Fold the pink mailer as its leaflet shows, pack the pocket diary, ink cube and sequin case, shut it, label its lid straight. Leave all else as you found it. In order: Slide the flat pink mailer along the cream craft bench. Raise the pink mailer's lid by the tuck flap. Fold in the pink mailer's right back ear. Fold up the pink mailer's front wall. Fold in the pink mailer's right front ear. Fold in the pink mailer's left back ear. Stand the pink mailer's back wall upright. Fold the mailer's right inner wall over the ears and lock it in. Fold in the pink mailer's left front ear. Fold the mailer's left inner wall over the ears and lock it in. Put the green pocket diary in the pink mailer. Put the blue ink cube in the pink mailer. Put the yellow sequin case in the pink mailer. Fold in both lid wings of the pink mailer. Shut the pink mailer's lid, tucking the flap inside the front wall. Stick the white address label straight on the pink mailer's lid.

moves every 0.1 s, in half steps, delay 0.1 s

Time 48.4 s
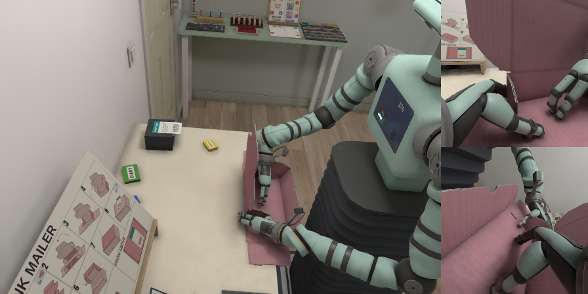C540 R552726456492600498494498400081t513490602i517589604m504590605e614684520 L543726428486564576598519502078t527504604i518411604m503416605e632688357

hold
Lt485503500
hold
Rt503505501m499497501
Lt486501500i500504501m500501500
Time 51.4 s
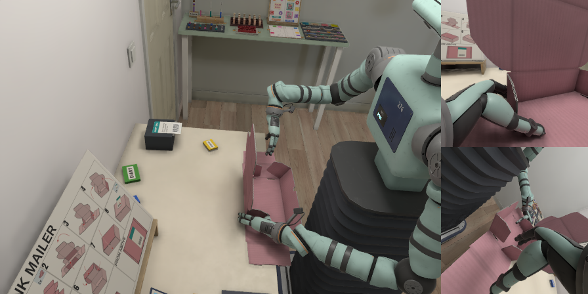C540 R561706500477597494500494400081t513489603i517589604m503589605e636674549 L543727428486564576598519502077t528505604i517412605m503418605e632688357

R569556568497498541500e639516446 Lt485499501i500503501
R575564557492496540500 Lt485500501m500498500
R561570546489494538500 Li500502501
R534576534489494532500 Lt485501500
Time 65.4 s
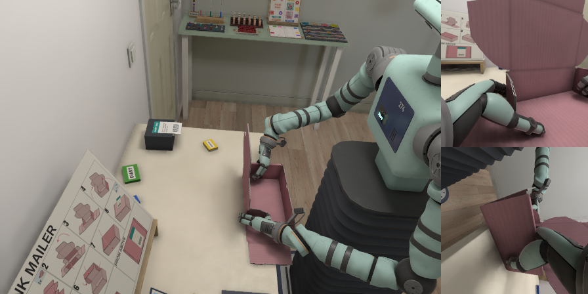C540 R546723478450587494501494400016t510533604i517561605m503560605e629681537 L544727428486563576598519502075t529503605i516414604m504417605e632687357

Rt503505499
hold
hold
hold
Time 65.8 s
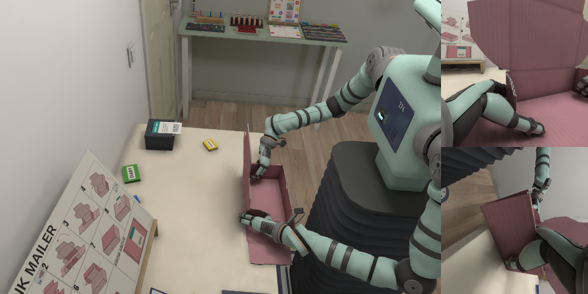C540 R546724478450586495501494400016t510533604i517561605m503560605e629681537 L544727428486563576598519502075t529503605i516414604m504417605e632687357

hold
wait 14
R499512502t502503500i500501501m500502501 Lt494502500i501501501
R499508502499496502500t502487503i500510502m500511502 Lt498500500i500501500
R497506500498496499500t502467501i500520501m500523501 Lt500501500i500499500m500499500
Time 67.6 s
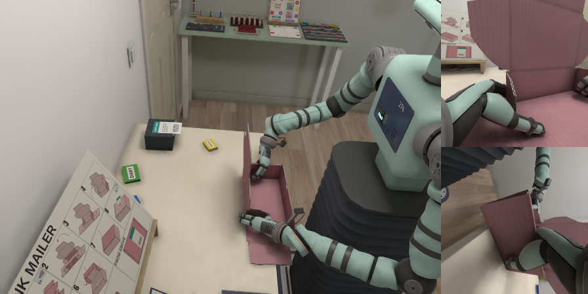C540 R546723478450586495501494400017t510532605i517562606m503562605e629681537 L544727428486564576598519502076t529503604i516412604m504417605e632687357

R499502502t501459498i500522499m500524500 Lt499502500m499498500
R499498502500498500500t501468496i500517497m500519498 Lt498503500i500498500m499497500
R499496502501498498500i500510498 Lt498504499i500499500m499496500
R499494502500498497500m500504499 Lt495504499i500499499m499495500
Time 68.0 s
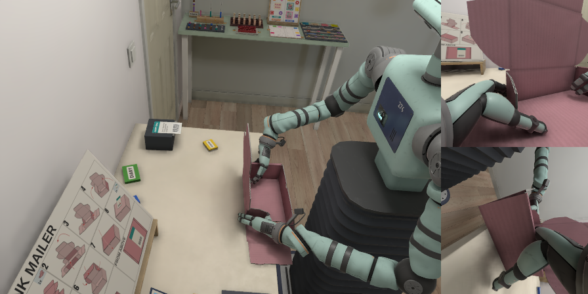C540 R546723478452587494502494400080t512494604i518586605m503587606e628680537 L544727428485564576598520502080t533505604i516409603m505415605e633688357

R500488500498498496500 Lt494504500m499495500
R506470499500498487500t500499500 Lt495504500m498496500
R508448499502500478500 Lt494503500
R510432498505502473500 Lt495503500
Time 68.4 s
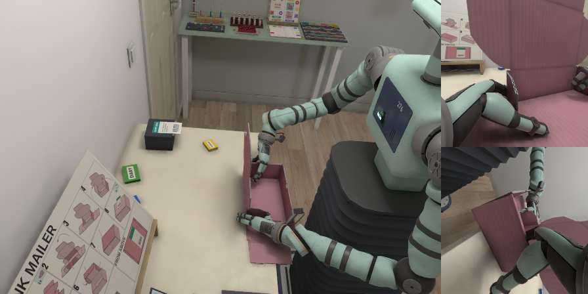C540 R547717478461592494503495400081t513489603i518589604m503589605e623677541 L543727428485564575598520502080t533507603i516410604m504409605e632688357

R511426493503502469500 Lt494503500
R513440469503502469500e442474504 Lt492502500m499501500
R515462442503504471500 Li500498499
R514484421502506476500 Lt491502500
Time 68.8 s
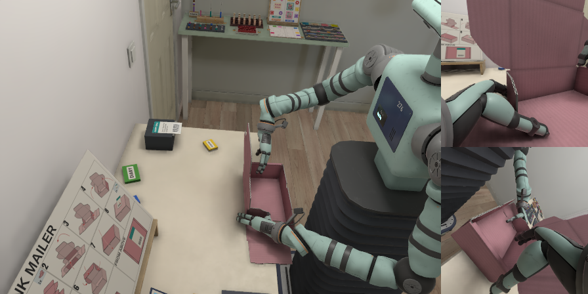C540 R549706474479598497500497400081t513489603i518589604m503589605e613672543 L543727428485564575598520502080t532508603i516410604m503409605e633688357

R512502411501506480500 Lt491502501m500502501
R509528430500504487500 Lt491502501
R507550457498502493500 L504502498m500503501
R505564481500502497500e520530467 L505490494t490502501i501497499
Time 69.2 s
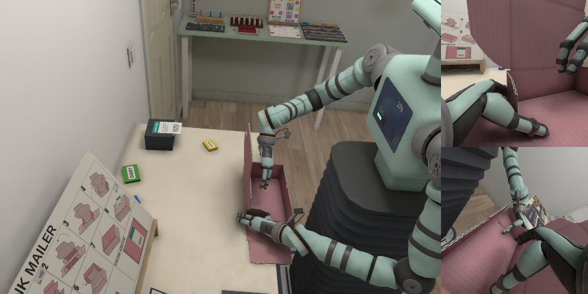C540 R552710458492600499496498400081t513489603i518589604m503589605e604673534 L543727428485564575598520502080t532508603i516410604m504409605e633688358

R502568494 L506476487t489502501
R501556498 L504466464t491501501
R503538500 L506464443497502503500i501500500m500498499
R503528500 L514468436489512507500t496500500i500502501
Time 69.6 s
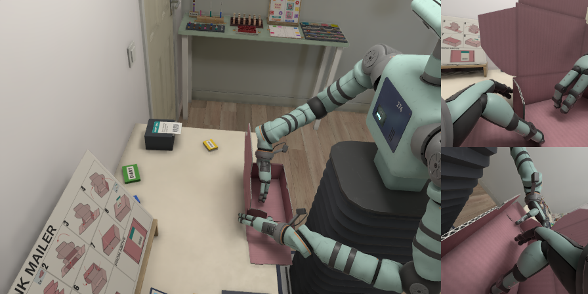C540 R552723456493600499495498400081t513489603i518589604m503589605e607678528 L544722423486565575598520502080t522509604i517407603m503412606e635687354

R503524500 L522474443480524512500t494501500i500503501
R502514501 L528484453472534515500t494501500i500502501
R502508501500500500500 L531490463465540517500t495501500
R502508501 L533492467463542519500
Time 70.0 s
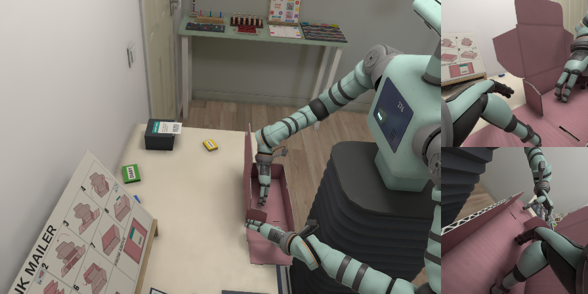C540 R552726456492600498495497400081t512488603i518589604m503589604e609679527 L550718410493578562592528474080t515510604i517410604m503410605e628672331

Rm500501501 L533492470463544519500t498500500
Rt501502501 L533492470462544518500i501501500
L534492469461542519500t499500500
L536492470463542519500
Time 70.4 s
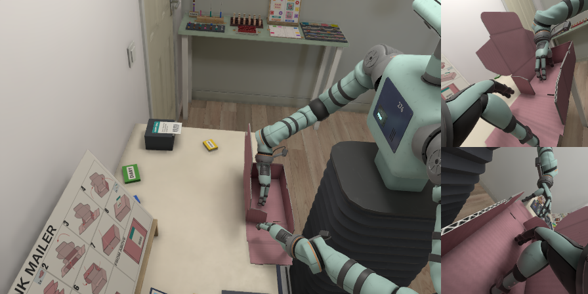C540 R552726456492600498495497400081t512488603i518589604m503589605e609679527 L558718402497592538574528438080t513510603i518411604m503410605e619656319

Rt501502501m500502501 L537492471463544519500
L536494470462544518500
Rt501502501 L537494471462542518500
Rm501502501 L548496477469546518500
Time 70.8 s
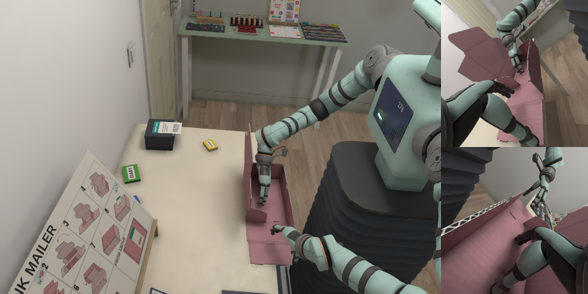C540 R552726456492600497495497400081t512489603i518589604m503589605e609679527 L565717395492598516550517415080t513510603i518411604m503410605e615646314

L556498487477550518500
L557498506486552514500e484472494
Rt501502501 L551498527491548508500
Rm501503501 L515498538495536503500
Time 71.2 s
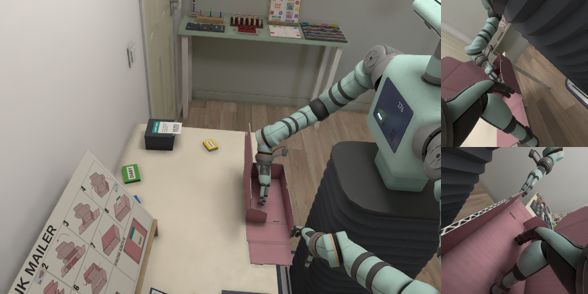C540 R552726456492600497495497400081t512489603i518589604m503589605e609679527 L576717393483598505514507401080t513510603i518411604m503410605e613638312

L476498545497522500500
L446498536498510496500
Rt502502501 L429496526499502489500
Rm500503500 L432494537501500483500
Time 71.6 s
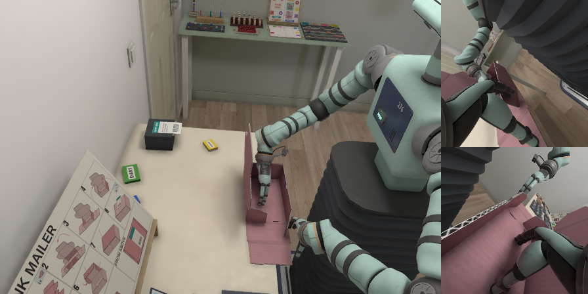C540 R552726456492600497495497400081t513489603i518589604m504589606e609679527 L570717401485599505499505400080t513510603i518411604m504411605e602640317

L445496556501500477500m499500501
L469496571501500474500
L490494578501498474500
L511496564500498482500
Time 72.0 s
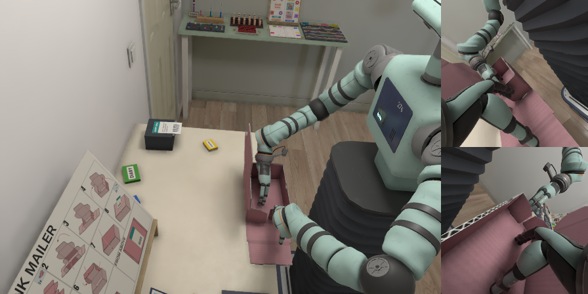C540 R552726456492600497495497400081t513489603i518589604m504589606e609679527 L561717414502600505500505400080t513510603i518411604m504411606e586641328

L527498549500500487500
Rt501502501m500503499 L536498535i500498500
L535498524
L522498511i500498499m500500499
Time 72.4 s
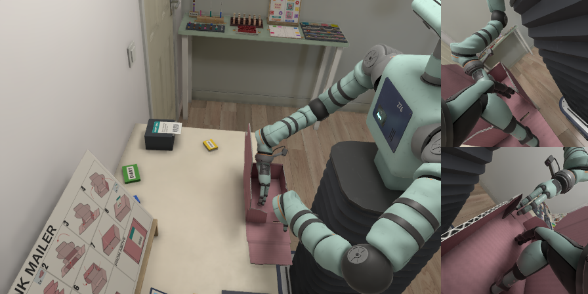C540 R552726456492600497495497400081t513489603i518589604m504590605e609679527 L567717424510599505501505400080t513510603i517412604m503411606e581645336

Rm500503500
L505498497
L504498495i503496499
Rm499503500 L502498494i503497499
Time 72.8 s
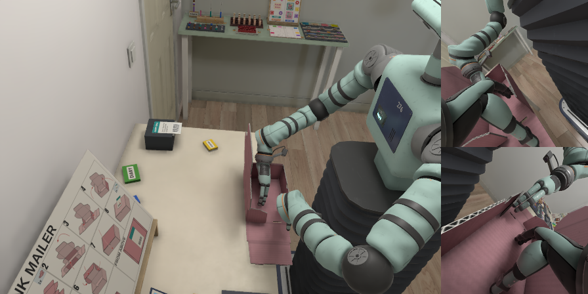C540 R552726456492600498495497400081t513489603i518589604m504590605e609679527 L568716424510599506501505400080t513510603i516412604m503411605e581645335

hold
L504498495i503500500
Rm499503501 L499498492i503502500
L481498479500500503500i504504501
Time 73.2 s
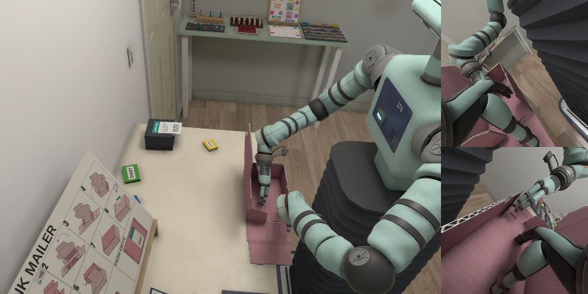C540 R552726456492600498495497400081t513489603i518589604m504590605e609679527 L568717423510599505501505400080t513510603i516409603m503411605e581645335

L464498465499500507500i503506502
L468498445500502516500i501506502
L482498425501502524500i500505502
L503502412504500529500i498498500
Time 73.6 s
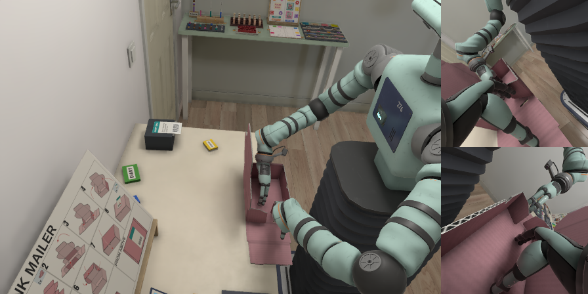C540 R552726456492600497495497400081t513490603i518589604m503590605e609679527 L562716414502600506500505400080t513510603i520416605m503411605e584642331

L520506407508500530500i498495499
L525506417511502530500
L521506434511502525500
L511504462507502514500i500499500
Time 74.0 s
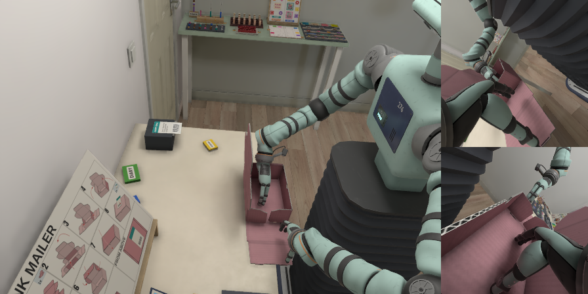C540 R552726456492600497495497400081t513489603i518589604m503589606e609679527 L565718395480597512498512401080t513510603i518412604m503411605e600637317

Li500499500
Rm500504500
hold
Rm500504499
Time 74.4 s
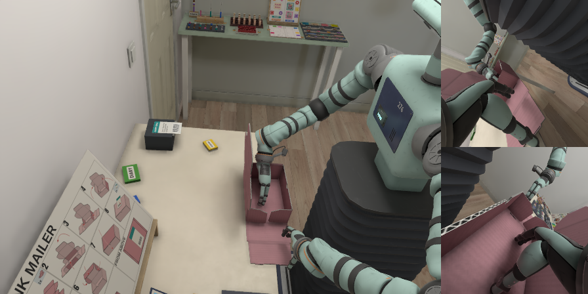C540 R552726456492600497495497400081t513489603i518589604m503590606e609679527 L565718392476596514497514401080t513510603i518411604m503411605e605637314

Le518518500
L502498501e541538498
Le551550501
Rm500501500 Le555556506
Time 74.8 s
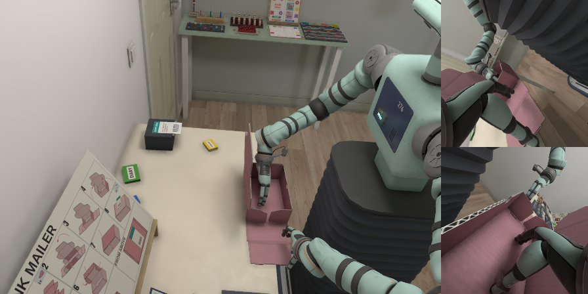C540 R552726456492600498495498400081t513489603i518589604m503591605e609679527 L566718393476596514496514401080t513510603i518411604m503411605e612644314

Le555560512
Rm501501501 Le557564519
Rt502503501m501500501 Le558566527
Le557568537
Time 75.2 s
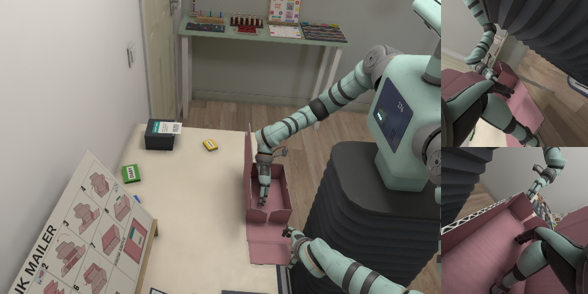C540 R552726456492600498495498400081t513489603i518589604m503591605e609679527 L566718392477596514496514401080t513510603i518411604m503411605e621654317

Rt501504501 Le555570546
Le539550538
Rm501499501
hold
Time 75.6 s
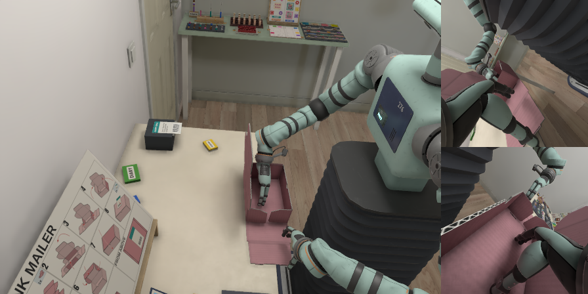C540 R552726456492600498495498400081t513489603i518589604m503592605e609679527 L566718392476596514497514401080t513510603i518411604m503411605e632667325

Rm501498501
Rt502505501
Rm501498501
Rt502506502 L501498498499500502500t500498501i500502501m500503501
Rm501497502 L516504493500500513500t500493501i500508501m500509500
Rt502507502 L534512487503500528500t500488501i500512501m500512500
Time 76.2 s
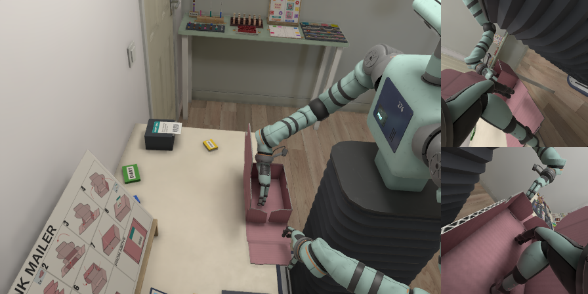C540 R552726456492600498495498400081t513489603i518589604m504591605e609679527 L566719392474596514496513401080t513510604i518412605m503412605e633667325

Rm500496502 L554520480504502542500t500493502i500506501m500499500
Rt501508502m500496501 L563528474505502551500t500486502i500507501m500502500e633502531
L540540477501502548500t500501500i500502500m500504500e605512546
Rt502508502m500495501 L506552484499502541500t500503498m500504500
